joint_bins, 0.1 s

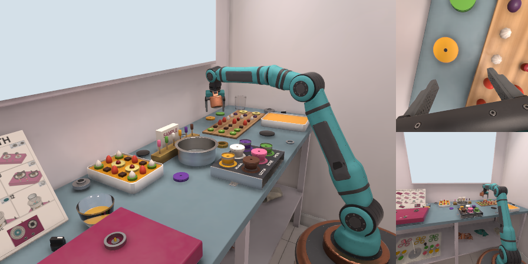R joints -1 26 68 -9 78 -133, 942 -20 82, 14 -14 -98, -71 -70 0, 90. Base. Camera -202 1181 524, 69 -64 -33, -68 -73 -2

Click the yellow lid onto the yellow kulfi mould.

130 134 120 132 132 128 209 128 128 128
